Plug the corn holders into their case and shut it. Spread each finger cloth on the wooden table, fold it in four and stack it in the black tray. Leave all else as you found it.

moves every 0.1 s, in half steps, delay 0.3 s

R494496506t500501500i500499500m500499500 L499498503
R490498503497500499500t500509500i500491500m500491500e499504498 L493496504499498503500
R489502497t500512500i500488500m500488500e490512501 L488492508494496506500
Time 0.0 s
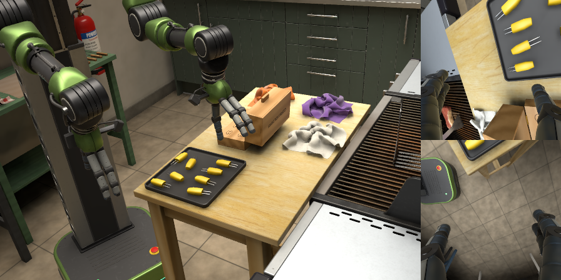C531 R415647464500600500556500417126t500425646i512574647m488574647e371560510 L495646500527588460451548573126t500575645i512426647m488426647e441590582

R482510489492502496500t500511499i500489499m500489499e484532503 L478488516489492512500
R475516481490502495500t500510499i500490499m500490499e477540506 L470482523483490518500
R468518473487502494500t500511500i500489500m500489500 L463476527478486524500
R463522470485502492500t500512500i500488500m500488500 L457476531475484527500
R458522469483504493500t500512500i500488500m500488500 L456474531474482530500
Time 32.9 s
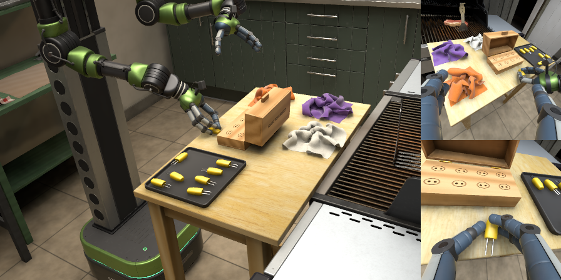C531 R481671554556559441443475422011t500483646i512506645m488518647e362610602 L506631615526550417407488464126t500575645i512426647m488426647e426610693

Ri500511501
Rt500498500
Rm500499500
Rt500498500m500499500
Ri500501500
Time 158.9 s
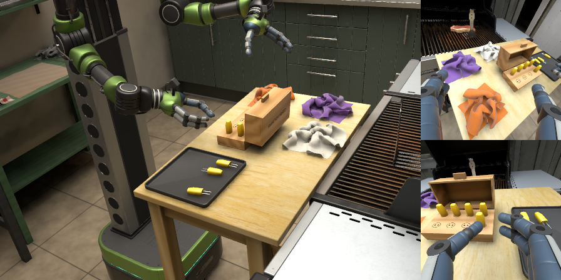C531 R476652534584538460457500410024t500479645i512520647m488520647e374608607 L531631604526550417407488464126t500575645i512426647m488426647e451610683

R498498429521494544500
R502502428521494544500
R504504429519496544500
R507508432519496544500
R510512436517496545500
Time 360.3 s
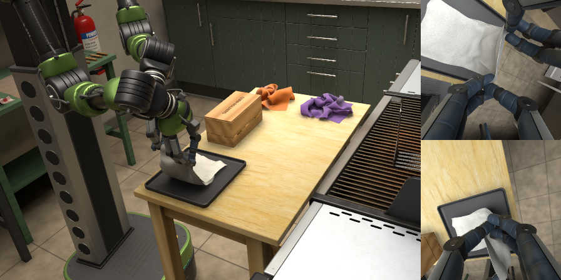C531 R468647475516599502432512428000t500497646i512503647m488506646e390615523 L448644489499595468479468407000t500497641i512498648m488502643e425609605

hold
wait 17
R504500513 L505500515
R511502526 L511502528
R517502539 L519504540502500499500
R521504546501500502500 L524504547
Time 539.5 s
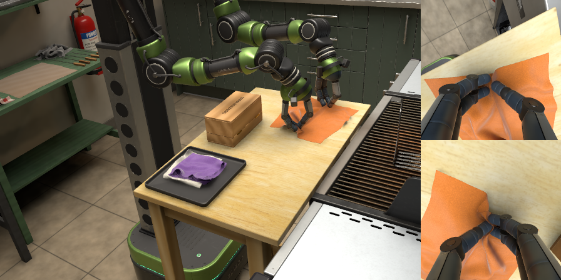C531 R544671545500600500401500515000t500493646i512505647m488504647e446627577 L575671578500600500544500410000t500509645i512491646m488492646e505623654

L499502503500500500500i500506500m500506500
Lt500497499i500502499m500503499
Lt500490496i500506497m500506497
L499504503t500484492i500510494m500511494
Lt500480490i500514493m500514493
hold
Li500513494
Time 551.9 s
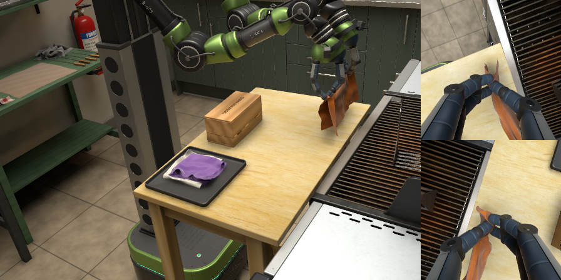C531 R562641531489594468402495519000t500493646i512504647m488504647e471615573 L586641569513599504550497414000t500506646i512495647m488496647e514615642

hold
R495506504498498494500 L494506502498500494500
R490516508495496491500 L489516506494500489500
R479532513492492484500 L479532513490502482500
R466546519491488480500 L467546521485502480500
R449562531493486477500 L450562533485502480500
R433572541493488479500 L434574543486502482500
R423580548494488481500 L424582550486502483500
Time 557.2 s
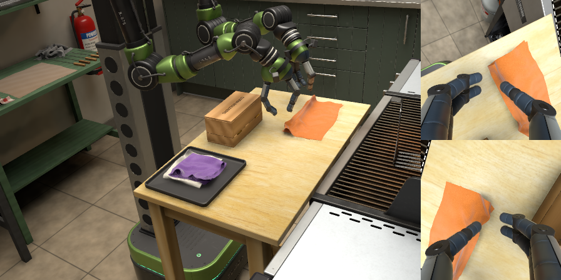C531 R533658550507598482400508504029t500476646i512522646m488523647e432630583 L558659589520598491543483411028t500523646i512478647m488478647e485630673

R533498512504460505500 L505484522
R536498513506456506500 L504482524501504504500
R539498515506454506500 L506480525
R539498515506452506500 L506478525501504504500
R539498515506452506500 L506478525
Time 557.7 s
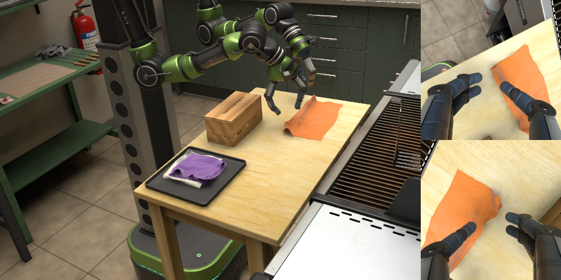C531 R538658551507599486401505484046t500468646i512531647m488531647e437629581 L559656592518598491542484411028t500523646i512478647m488478647e485630673

R539498515506452506500 L506478525501502504500
R540498514506452506500 L506480523501502504500
R539498515506452506500 L509480527501504504500
R538498513506454506500 L511474532501504504500
R536502513506456506500 L514464544501506504500
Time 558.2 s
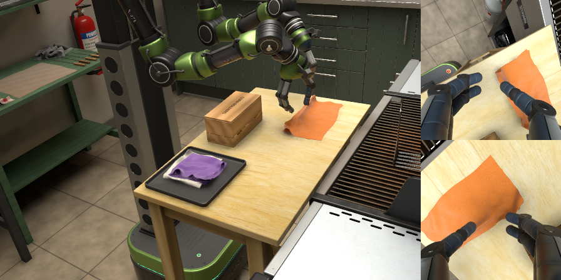C531 R547658554506600493412502452046t500468646i512531646m488531647e448626577 L561652597515598492541486410028t500523646i512478647m488478647e486630673

R536514513504462505500 L519450563504510505500
R532526513504466505500 L524438580506512506500
R527532512503474503500 L525434589506514506500
R520530510503480503500 L524436587506514506500
R513524508503486501500 L519448572506512504500
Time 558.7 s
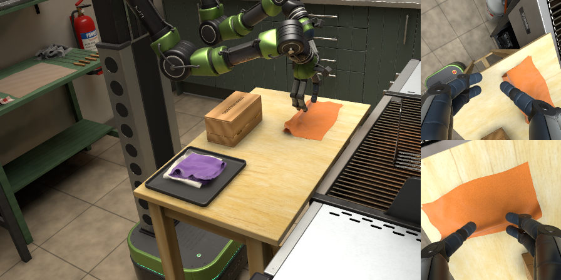C531 R556660557502600498433500425046t500468646i512531646m488531647e462620573 L564644608511599492536489407028t500523646i512478647m488478647e489630673

R508516504503490501500 L515460552505510503500
R503510501 L506478532503506503500
R500504500 L502488514
hold
hold
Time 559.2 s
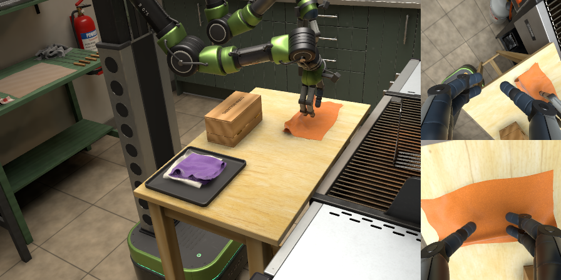C531 R559665559500600500442500419046t500468646i512531646m488531647e466617572 L569634621508600495529492405028t500523646i512478647m488478647e494629672

hold
hold
hold
L496498499
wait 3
Rt500505500i500496500m500496500
Ri500495500m500495500
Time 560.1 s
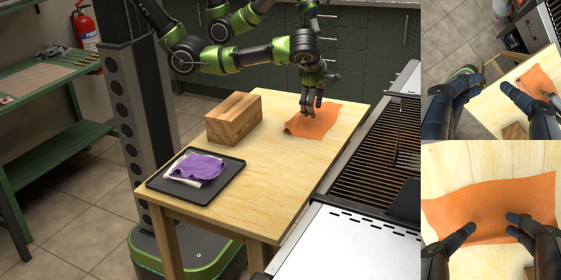C531 R559666559500600500442501419046t500468646i512531646m488531647e467617571 L569634622507600495529493404028t500523646i512478647m488478647e496629672

Rt500505500i500495500m500495500
Rt500505500i500495500m500495500
Rt500505500i500495500m500495500
Rt500505500i500495500m500495500
Rt500505500i500495500m500495500
Rt500505500i500495500m500495500
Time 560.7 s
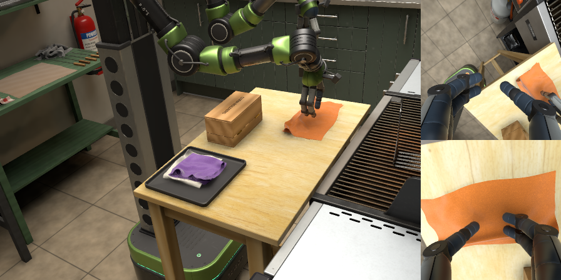C531 R559666559500600500442501419035t500474646i512526646m488526647e467617571 L569634622507600495529493404028t500523646i512478647m488478647e496629672

Rt500505500i500495500m500495500
Rt500505500i500495500m500495500
Rt500505500i500495500m500495500
Rt500505500i500495500m500495500
Rt500505500i500495500m500495500
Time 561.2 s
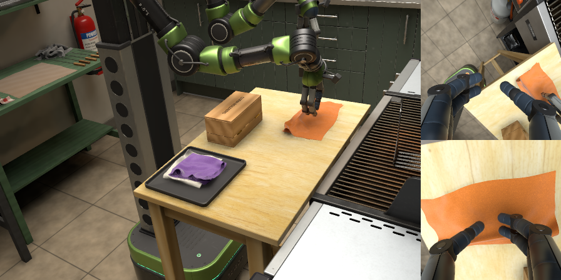C531 R559666559500600500442501419019t500482646i512518646m488518647e467617571 L569634622507600495529493404028t500523646i512478647m488478647e496629672

Rt500505500i500495500m500495500
Rt500506500i500495500m500495500
Rt500506500i500495500m500495500
Rt500504500i500495500m500495500
Rt500502499i500498499m500498499
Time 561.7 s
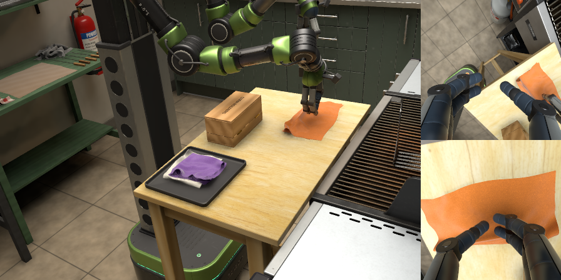C531 R559666559500600500442501419005t500489646i512511647m488511647e467617571 L569634622507600495529493404028t500523646i512478647m488478647e496629672

Rt500507497i500495498m500494498
Rt500512494i500491496m500490496
Rt500515492i500488495m500488495
Rt500508496i500493497m500494497
Rt500501500i500499500m500499500
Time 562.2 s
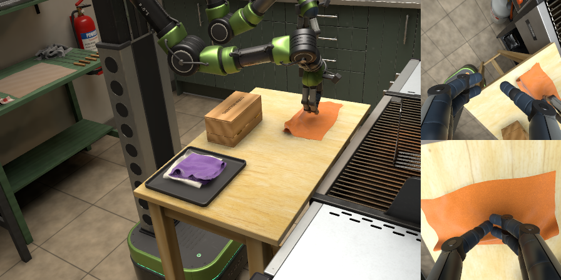C531 R559666559500600500442501419000t500495645i512506646m488506646e467617571 L569634622507600495529493404028t500523646i512478647m488478647e496629672

Rt500500501i500500501m500500499
Rt500501500i500499500m500499500
Rt500501500i500499500
Rt500500499m500499500
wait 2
Rt500502499i500498499m500498499
hold
Rm500498499
hold
R498500501t500496500i500504500m500504500
Rt500483501i500516501m500516501
R498502501t500476501i500520500m500520500
Rt500477500i500522500m500522500
R498502501500498500500t500486500
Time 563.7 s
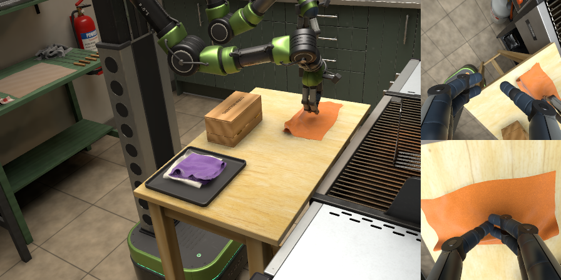C531 R559666559500600500442501419000t500495645i512505646m488505646e467617571 L569634622507600495529493404028t500523646i512478647m488478647e496629672

hold
hold
R498500501
R498502501
hold
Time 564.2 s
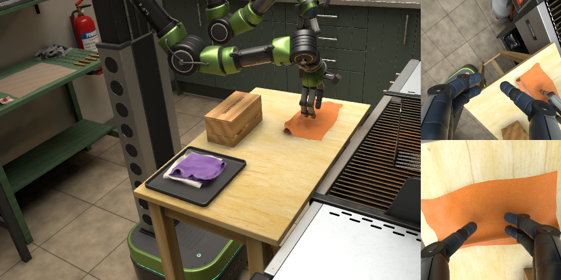C531 R559666559500600500443500418045t500468646i512530647m488531646e467617571 L569634622507600495529493404028t500523646i512478647m488478647e496629672

R500502500
hold
hold
R499502503500498500500
hold
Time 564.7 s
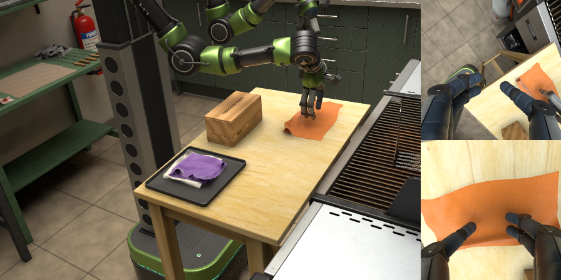C531 R560667559500600500443500418046t500468646i512531647m488531646e467617571 L569634622507600495529493404028t500523646i512478647m488478647e496629672

hold
R498502501
hold
hold
R498502501
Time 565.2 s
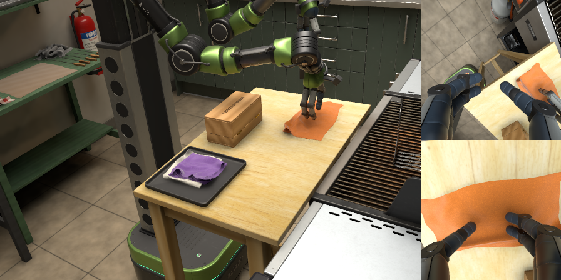C531 R560667559500600500443500418046t500468646i512531647m488531646e467616571 L569634622507600495529493404028t500523646i512478647m488478647e496629672

R498506501
R498510501
R498512501
R498512501
R498512501
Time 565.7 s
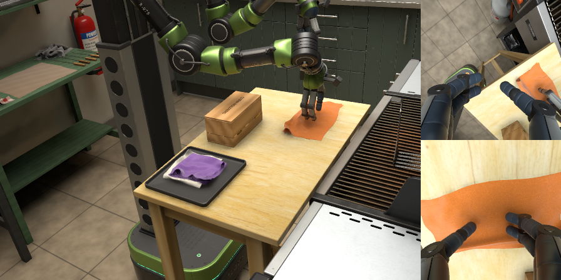C531 R560668559500600500443500418046t500468646i512531647m488531646e467616571 L569634622507600495529493404028t500523646i512478647m488478647e496629672

R497510499
hold
hold
hold
hold
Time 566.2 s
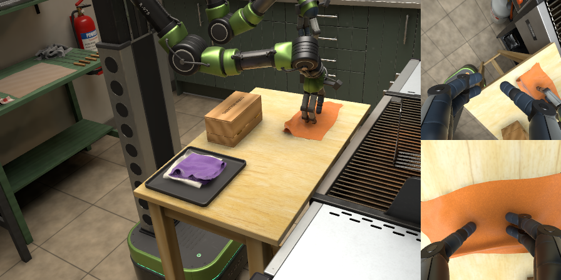C531 R560671559500600500443500418046t500468646i512531647m488531646e467616571 L569634622507600495529493404028t500523646i512478647m488478647e496629672

hold
Rt500505500i500495500m500496500
hold
Rt500505500m500495500
Rt500505500i500495500m500496500
Rt500505500m500496500
Rt500505500i500495500m500496500
Rt500505500i500495500m500496500
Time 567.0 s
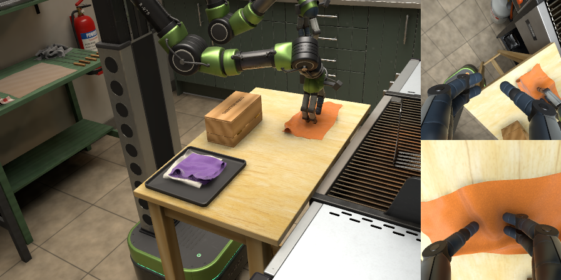C531 R560671559500600500443500418035t500474646i512526646m488526646e467616571 L569634622507600495529493404028t500523646i512478647m488478647e496629672

Rt500505500m500496500
Rt500505500i500495500m500496500
Rt500505500i500495500m500496500
Rt500505500m500496500
Rt500505500i500495500m500496500
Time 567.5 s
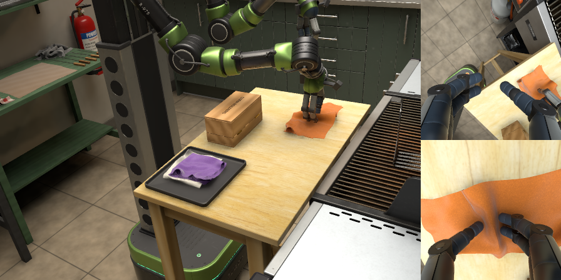C531 R560671559500600500443500418023t500481646i512520646m488521646e467616571 L569634622507600495529493404028t500523646i512478647m488478647e496629672

Rt500505500i500495500m500496500
Rt500505500i500495500m500496500
Rt500505500i500495500m500496500
Rt500505500i500495500m500496500
Rt500505500i500495500m500496500
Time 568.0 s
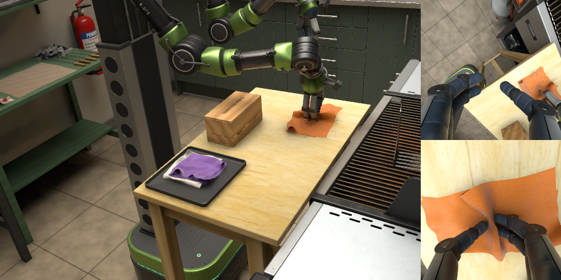C531 R560671559500600500443500418009t500488646i512513647m488515646e467616571 L569634622507600495529493404028t500523646i512478647m488478647e496629672

Rt500505500i500495500m500496500
R496500501t500506500i500494500m500495500
Rt500502499i500493499m500495500
Ri500497499m500493500
Rm500492499
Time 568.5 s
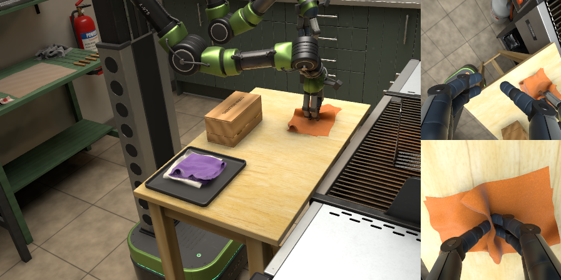C531 R560671559500600500443501418000t500493647i512508648m488511647e467616571 L569634622507600495529493404028t500523646i512478647m488478647e496629672

Rm500492499
Rt500506498i500495498m500495498
Rt500512495i500490496m500491496
Rt500518491i500485493m500487493
Rt500520490i500484493m500485493
Rt500519490
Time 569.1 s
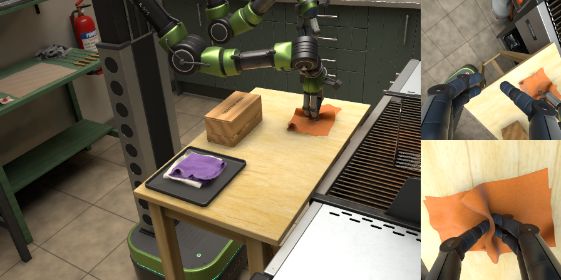C531 R560671559500600500443500418000t500491647i512508648m488507648e467616571 L569634622507600495529493404028t500523646i512478647m488478647e496629672

Rm500485493
hold
hold
hold
R498486501
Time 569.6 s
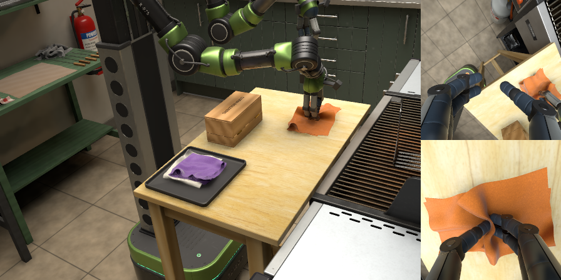C531 R560671559500600500443500418000t500492646i512507647m488508648e467616571 L569634622507600495529493404028t500523646i512478647m488478647e496629672

R498470501
R498442501i500485493
R497418499
R497396497498502501500
R499384496
R499382496500504500500
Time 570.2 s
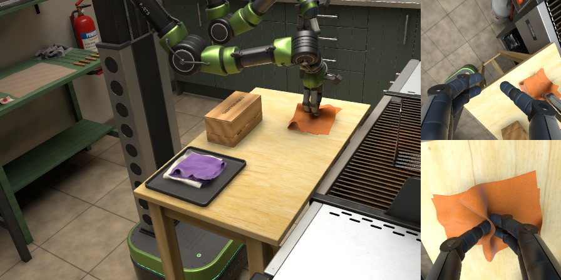C531 R560665559500600500443500418000t500492646i512507647m488508648e467616571 L569634622507600495529493404028t500523646i512478647m488478647e496629672

R499390496500504500500
R497410497
R497434497
R497458499
hold
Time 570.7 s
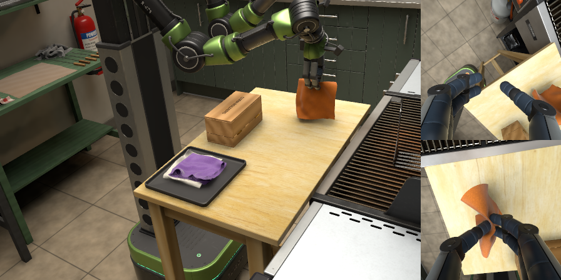C531 R560643558501600500442500419000t500492646i512507647m488508648e471614570 L569634622507600495529493404028t500523646i512478647m488478647e496629672

hold
hold
hold
hold
hold
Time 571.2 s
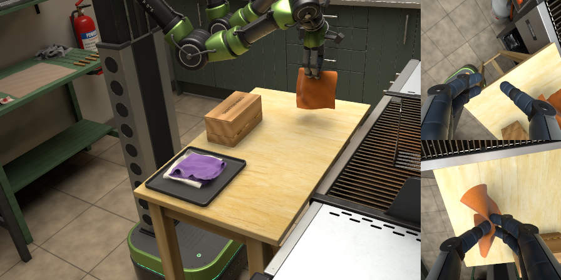C531 R560636558500600500441500419000t500492646i512507647m488508648e473612569 L569634622507600495529493404028t500523646i512478647m488478647e496629672

R497498499500502500500
hold
hold
hold
hold
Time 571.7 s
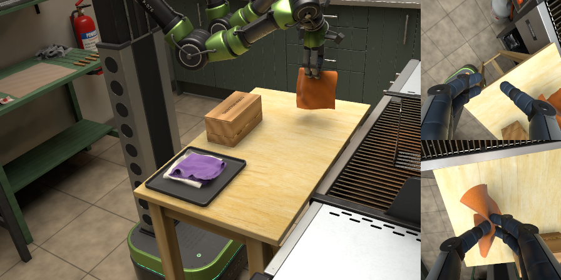C531 R560636558500600500441500419000t500492646i512507647m488508648e473612569 L569634622507600495529493404028t500523646i512478647m488478647e496629672

hold
hold
hold
hold
hold
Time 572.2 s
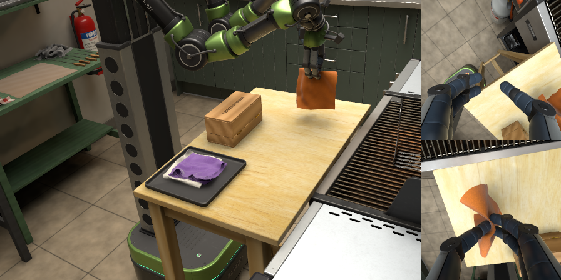C531 R560636558500600500441500420000t500492646i512507647m488508648e473612569 L569634622507600495529493404028t500523646i512478647m488478647e496629672

R488498489500502500500
R477498474499506498500
R460496450499512498500
R447494429499516498500
R435492412499520498500
R428492402499522498500
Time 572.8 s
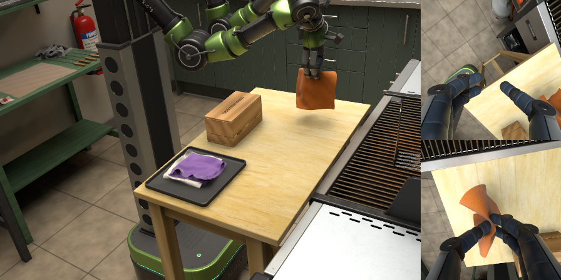C531 R558636555500600500439500421000t500492646i512507647m488508648e471613568 L569634622507600495529493404028t500523646i512478647m488478647e496629672

R423494399499526496500
R422492397499528496500
R419494400497530497500
R415494402497534497500
R412496407499540496500
